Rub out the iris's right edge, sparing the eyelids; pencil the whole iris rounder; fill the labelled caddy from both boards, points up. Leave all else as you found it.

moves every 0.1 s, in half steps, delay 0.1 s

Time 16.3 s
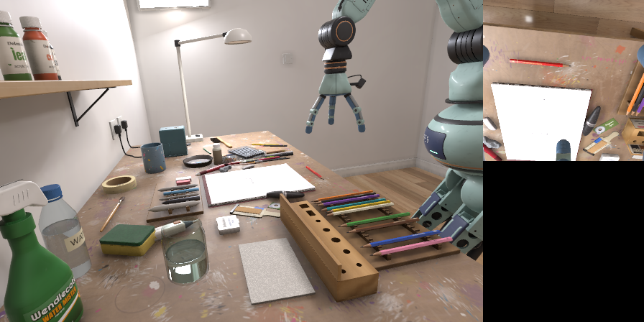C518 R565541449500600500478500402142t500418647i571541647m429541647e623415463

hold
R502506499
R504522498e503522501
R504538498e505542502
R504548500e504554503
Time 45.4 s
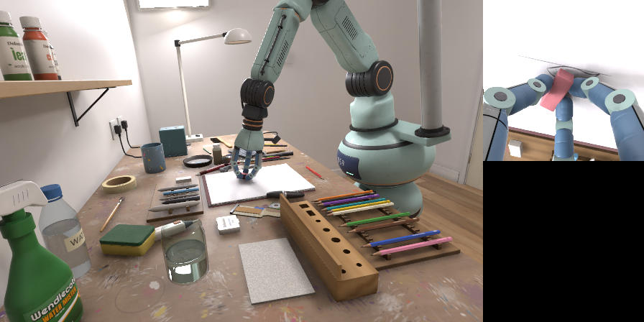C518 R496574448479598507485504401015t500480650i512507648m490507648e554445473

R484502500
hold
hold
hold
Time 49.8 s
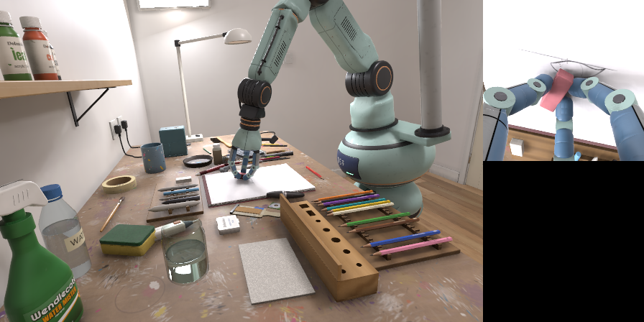C518 R495574448479598507485504401014t500480650i511507648m490507648e553445473

R502502499
R488502507
R481500503
R483500498
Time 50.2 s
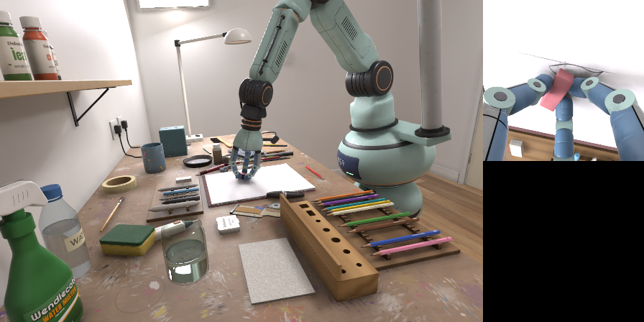C518 R495574449479598507485504401014t500480650i511507648m490507648e554445473

hold
R497500499
hold
hold
R508502502
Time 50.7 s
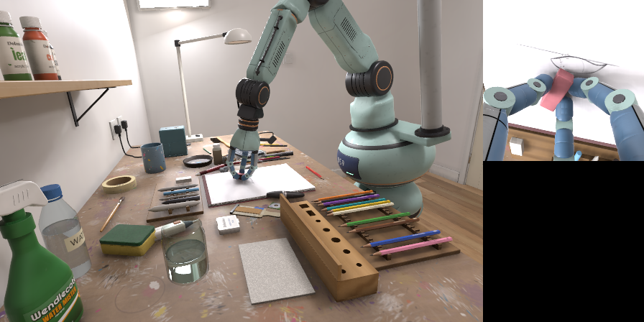C518 R494574448479598507485504401014t500480650i511507648m490507648e553446473

R515500503
R520502499
R517502493
R502502499
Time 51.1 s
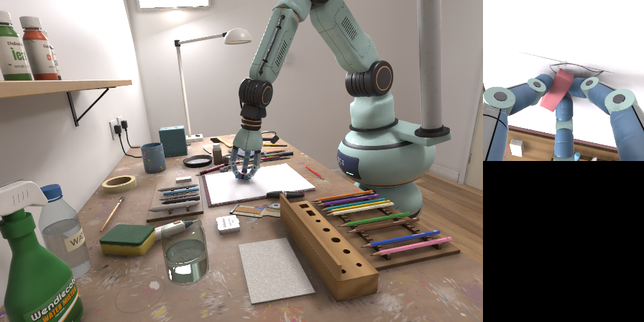C518 R496574448479598507485504401014t500480650i511507648m490507648e554445473

R485502506
R480500504
R483500498
R499500498
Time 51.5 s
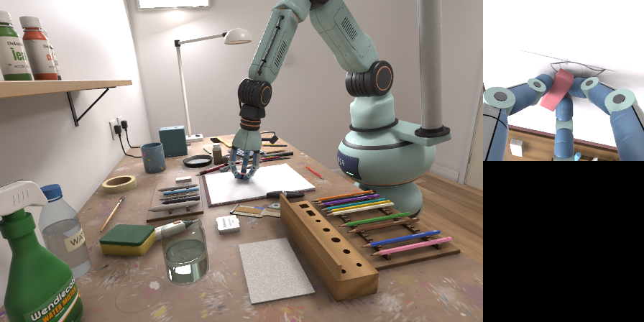C518 R494574449479598507485504401014t500480650i511507648m490507648e553446473

R514500501
R520502499
R515502494
hold
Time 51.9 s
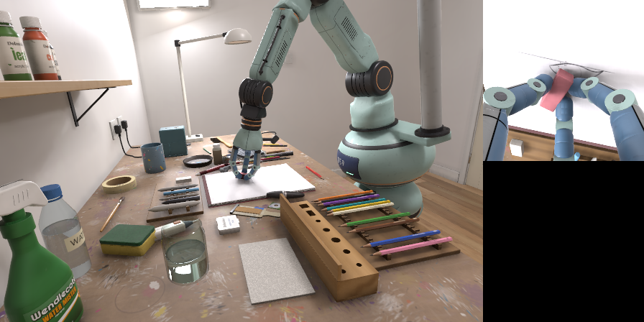C518 R496574448479598507485504401014t500480650i511507648m490507648e554445473

hold
R502502499
hold
R500500500
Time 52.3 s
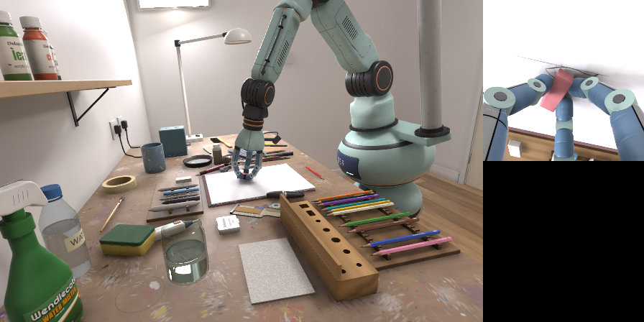C518 R497574448479598507485504401014t500480650i511507648m490507648e554445473

R493500504
R485502506
R481502503
R483500498
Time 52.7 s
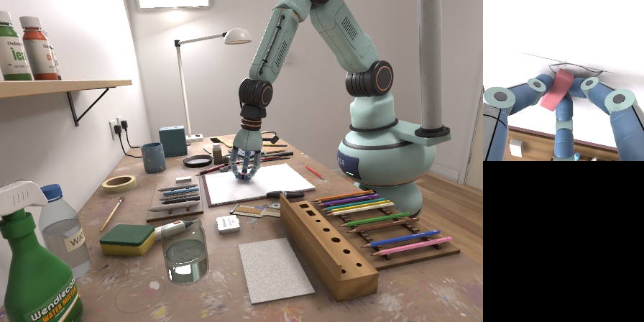C518 R495574448479598507485504401014t500480650i511507648m490507648e554445473

R497500499
R514500501
R521500498
R517502493
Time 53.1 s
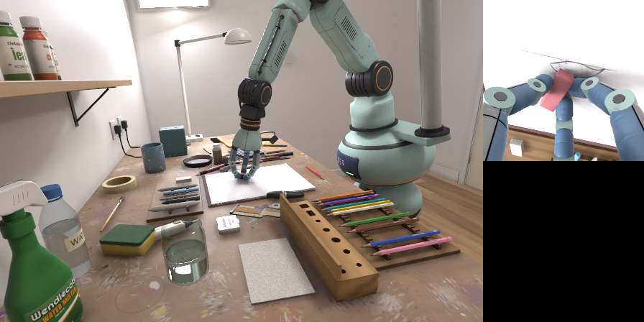C518 R496574448479598507485504401014t500480650i511507648m490507648e554445473

R500502500
R486500508
R481500503
R483502498
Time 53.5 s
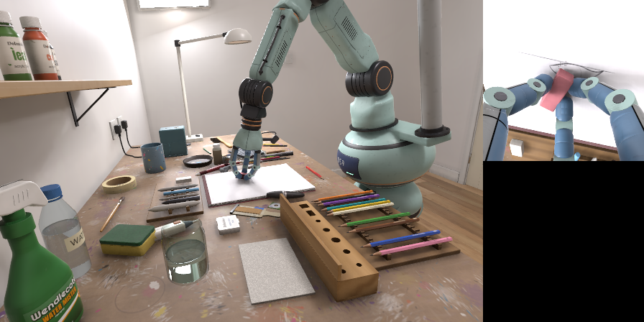C518 R495574449479598507485504401014t500480650i511507648m490507648e554445473

hold
hold
hold
R508500502
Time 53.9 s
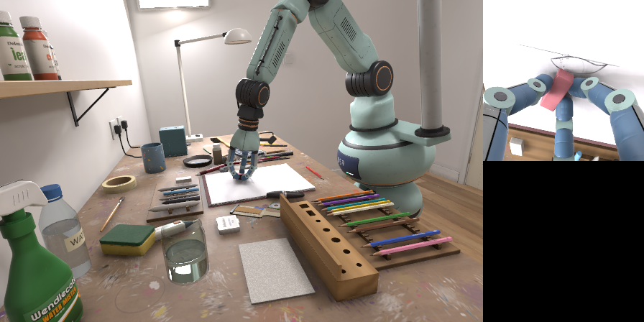C518 R494574448479598507485504401014t500480650i511507648m490507648e553446473

R515500503
R519502497
R516502492
R502500499
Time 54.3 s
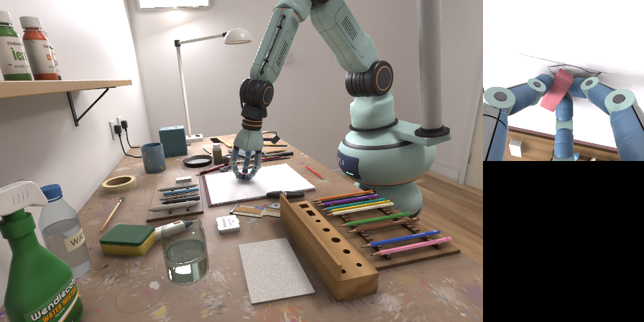C518 R497574448479598507485504401014t500480650i511507648m490507648e554445473

R486500508
R480502504
R483502498
R499500498
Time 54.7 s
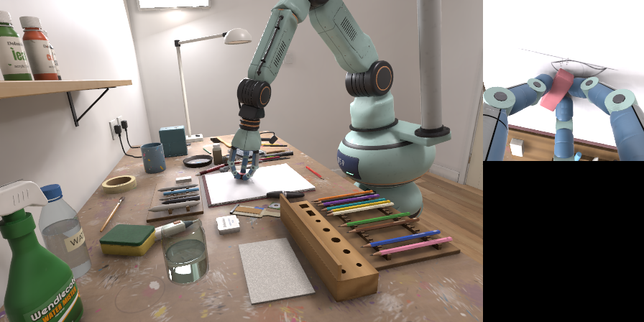C518 R494574448479598507485504401014t500480650i511507648m490507648e553446473

R513500502
R518500500
R517502493
hold
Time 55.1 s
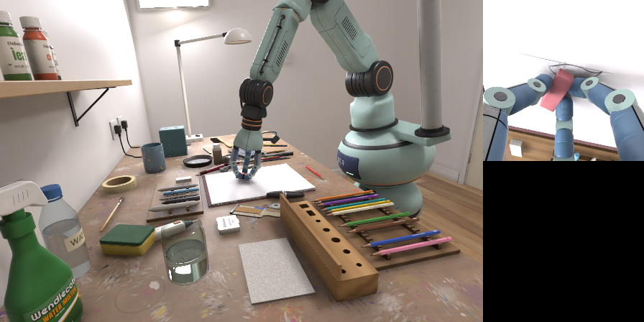C518 R496574448479598507485504401014t500480650i511507648m490507648e554445473

hold
hold
R493500504
R485500506
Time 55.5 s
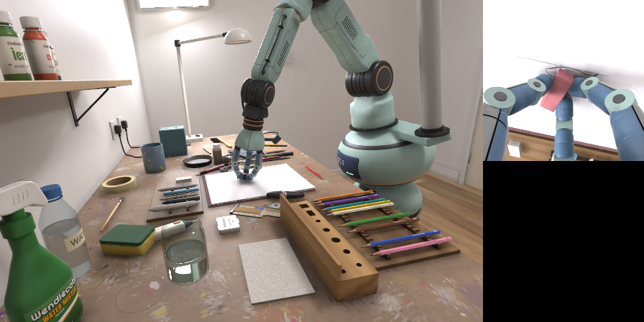C518 R497574448479598507485504401014t500480650i511507648m490507648e554445473

R480500504
R484502500
R499500498
R514500501
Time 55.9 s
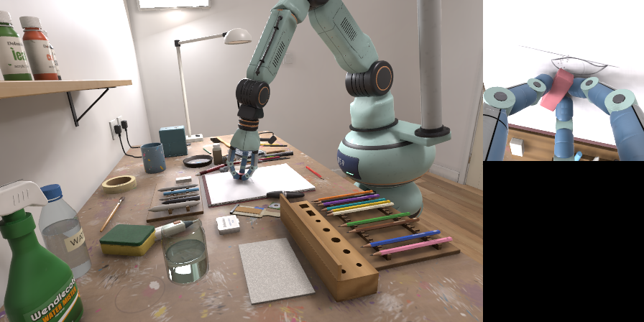C518 R494574448479598507485504401014t500480650i511507648m490507648e553446473

R520500499
R517502493
R501502497
R485500506
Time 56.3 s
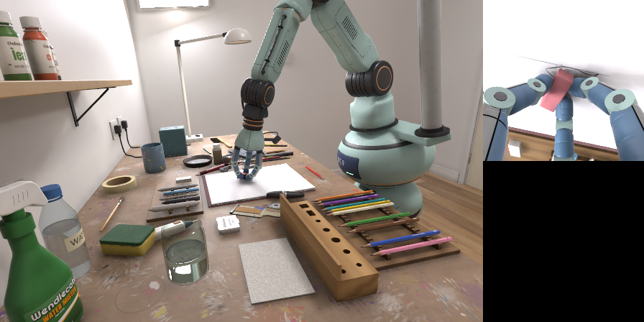C518 R497574448479598507485504401014t500480650i511507648m490507648e554445473

R480500506
R484502500
R491500496
hold
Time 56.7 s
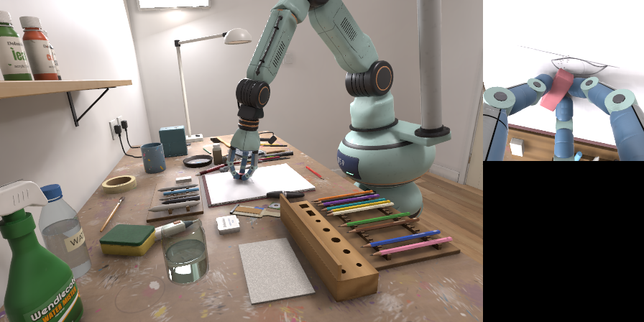C518 R494574448479598507485504401014t500480650i511507648m490507648e553446473

hold
hold
R500494500501500502500
R500486500
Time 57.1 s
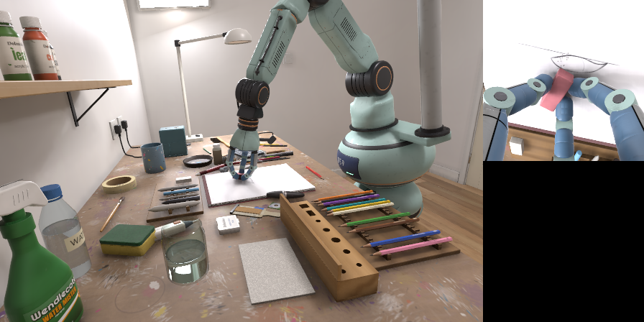C518 R493574448479598507485504401014t500480650i511507648m490507648e553446473

R497484499501500506500
R497486499500500509500
R499492498
R499496498
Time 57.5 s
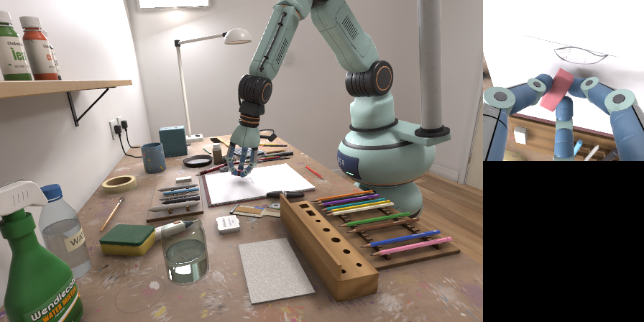C518 R493571448475596507485504401014t500480650i511507648m490507648e555444474

hold
hold
R496488500502498499500
R487478500503496496500
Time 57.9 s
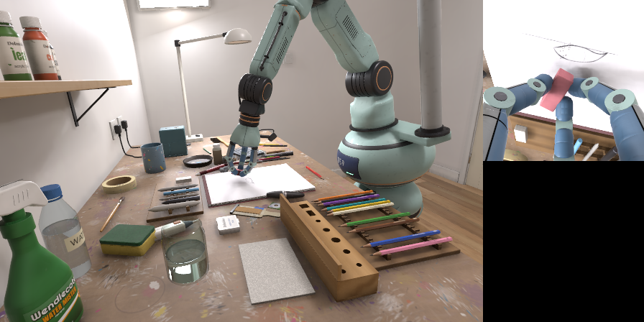C518 R493570448475596508485504401014t500480650i511507648m490507648e555444474

R456480498503490489500
R425492495506482481500
R402500491506476477500
R392504492506474472500
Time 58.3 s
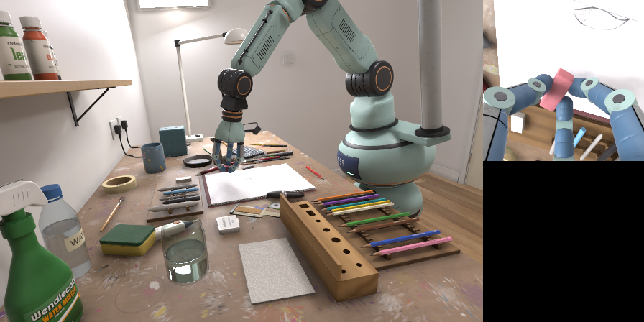C518 R481567447484598509496508400014t500480650i511507648m490507648e551448474

R394504493506474474500
R402504491506474477500
R433504493505482484500
R457502496504488491500
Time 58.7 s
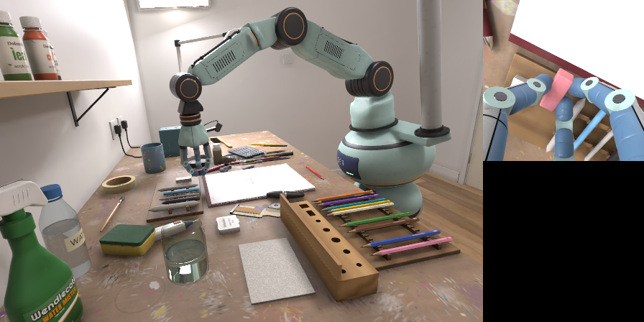C518 R460568446503599512516511402014t500480650i511507648m490507648e534471470

R479500500501494497500
R494500501500498500500
hold
hold
R497512499
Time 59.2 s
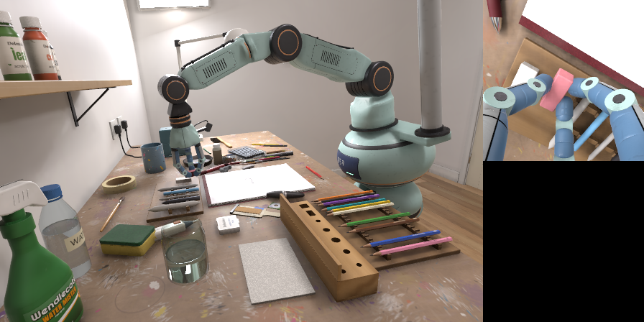C518 R456568445505599513521512403014t500480650i511507648m490507648e530482469

R495524498
R495528498
R496524500
R498514501
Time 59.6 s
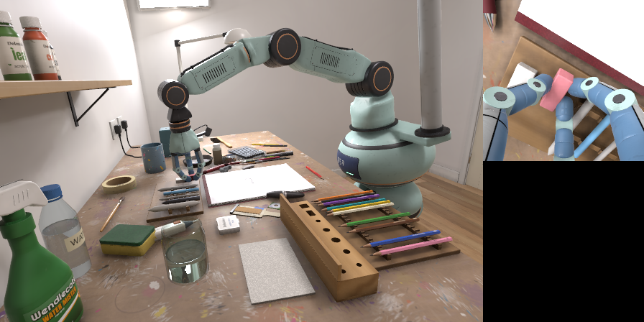C518 R455572445505599513521512403014t500480650i511507648m490507648e529485469

hold
hold
hold
R500502500
R500504500
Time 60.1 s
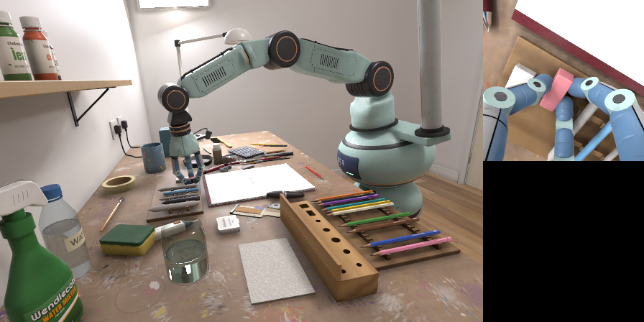C518 R455574445505599513520512403014t500480650i511507648m490507648e529486469

R500504500498502501500
R500502500
R500502500500500500500
R500504500
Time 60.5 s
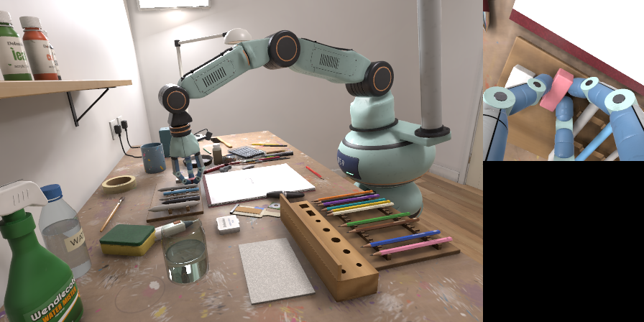C518 R455574445504599512520511403014t500480650i511507648m490507648e529486469

R500504500
R500500500
hold
hold
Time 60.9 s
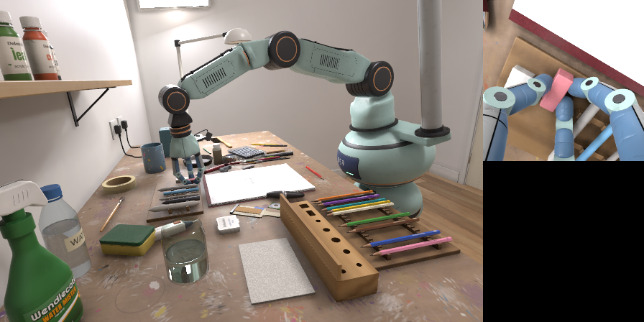C518 R455575445505599513520511403014t500480650i511507648m490507648e529486469

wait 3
Rt500512495i502501500m498501500
Rt500494498i503502500m494503500
Ri504501500
Rt500494498i504498500m493500500
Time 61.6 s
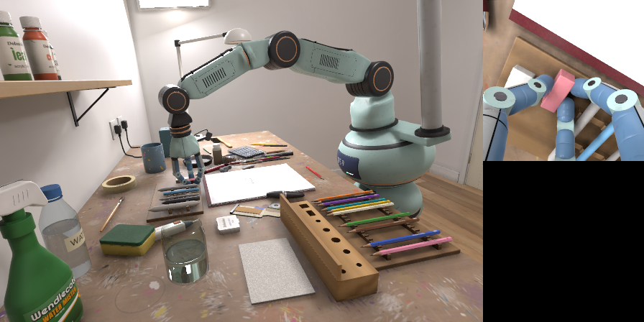C518 R455575445505599513520512403018t500480649i512510648m489510648e529486469

Rt500490500i501499500m497500500
Rt500496500i500500499m501499500
Rt500501500i499500499
hold
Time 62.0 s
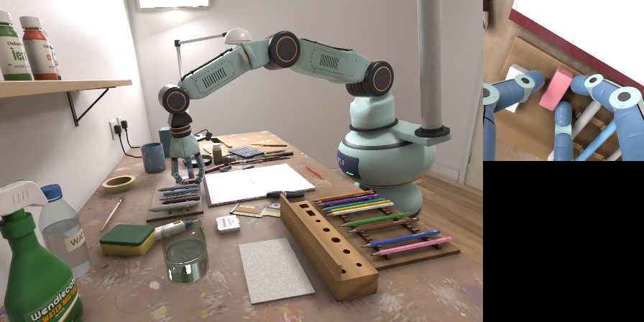C518 R455575445505599513520511403028t500470648i515508648m483509648e529486469

Rm501500499
Rt500502499
Ri500501499
Rt500502499
hold
R500498500
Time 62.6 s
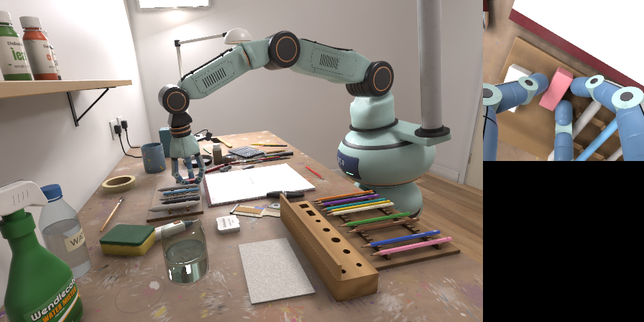C518 R455575445505599513520511403023t500475647i514509646m485509647e529486469

R500484500
R504470500500502500500
R523466501500514500500
R548468504499528503500
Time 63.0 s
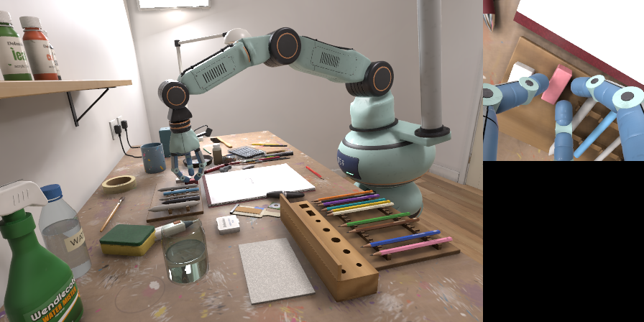C518 R456571445505599513518511402023t500475647i515509646m485509647e529484469

R577476509498548505500
R603488511498564505500
R617494510497570504500
R621494510496574505500
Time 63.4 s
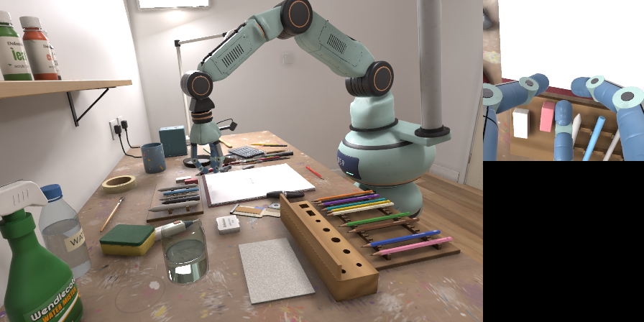C518 R475567447505599509478510403023t500475646i515509646m485509647e538464472

R619494511496574505500
R622494512497574504500
R620494513497574504500
R620494513497574504500
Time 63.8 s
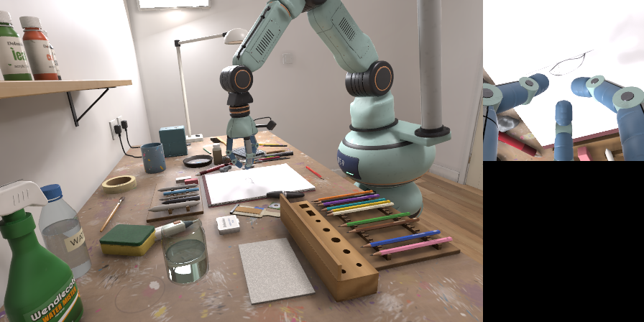C518 R501566449503600504430505429023t500475646i515509646m485509647e552445476

R615494511497570504500
R602496509497562504500
R574498506496546502500
R546498505498530501500
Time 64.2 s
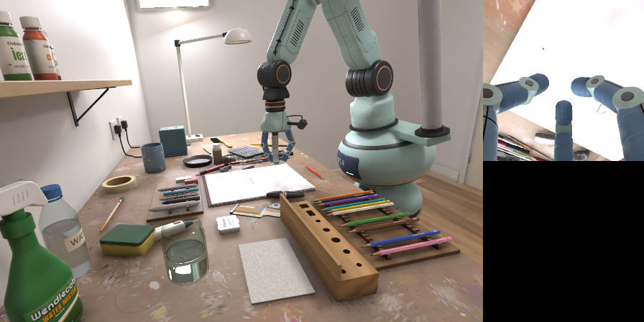C518 R525565451500600501404500472023t500475646i515509646m485509647e567434481

R522500502499514498500
hold
hold
hold
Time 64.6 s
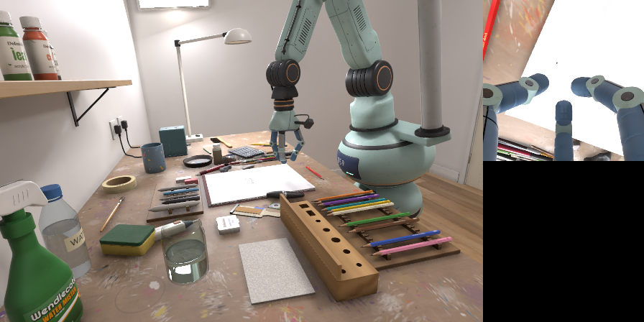C518 R529564452500600500402500481023t500475646i515509646m485509647e570431482

B499500500
B490499501
B476499502
B464498503
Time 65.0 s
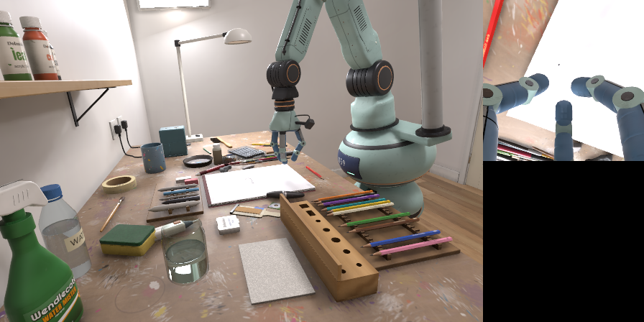C518 R531565452501600500402501481023t500475646i515509646m485509647e571432482

R505496502501500502500 B461498504
B469498503
B486499501
hold
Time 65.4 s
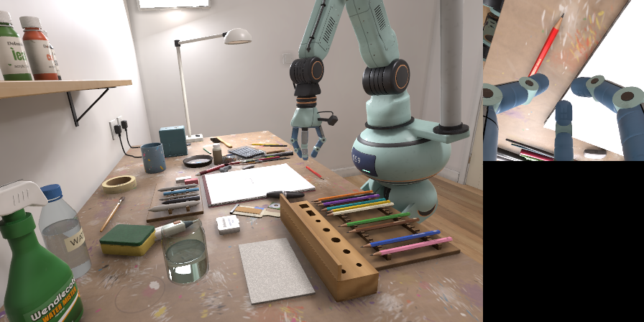C518 R547564456499600500402499480023t500475646i515509646m485509647e586432486

hold
hold
hold
hold
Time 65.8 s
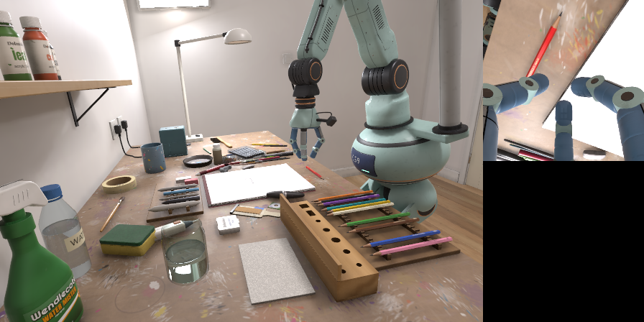C518 R546564455500600500402500480023t500475646i515509646m485509647e586432486

hold
hold
Rt500493503i507504503m493504503
Rt500475505i524514506m476514506
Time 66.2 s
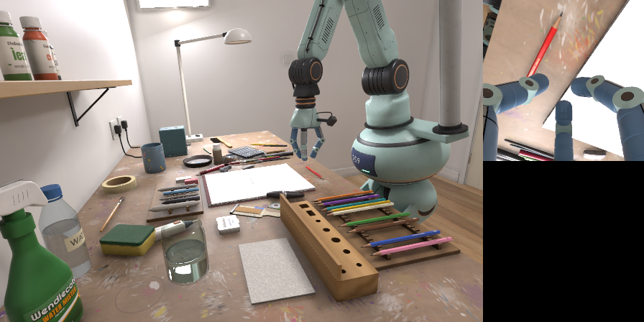C518 R546564455500600500402500480024t500475647i515509647m485509647e587432486

Rt500457503i541523504m457524504
Rt500455498i545526498m453527497
Rt500469495i535520494m466519494
hold
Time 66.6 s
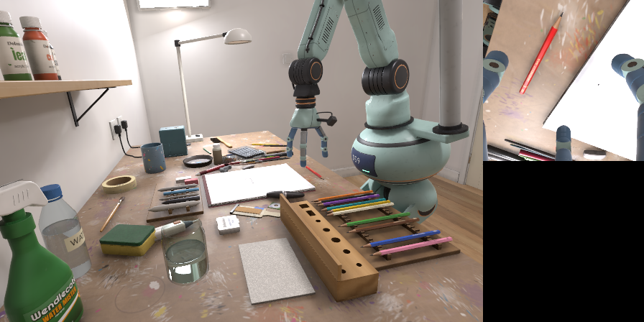C518 R546564455500600500402500480123t500428650i558534651m440535651e587432486

Rt500494498
hold
hold
R506506499t500504500i496497500m504498499
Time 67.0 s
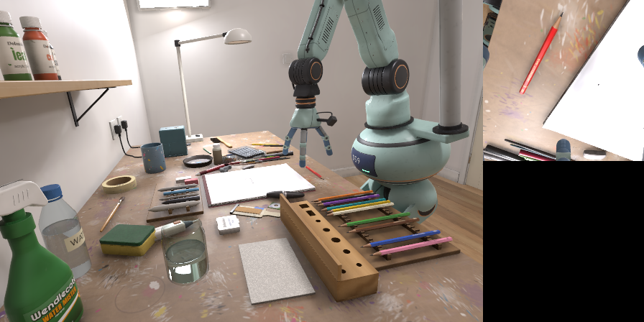C518 R546564455500600500402500480142t500418647i571541647m429541647e587432486

R514514497t500513500i490494500m510494500
R526526493i490494500
R534532491t500509499i491495499m509495499
R528528492t500506499i491495499m509495499
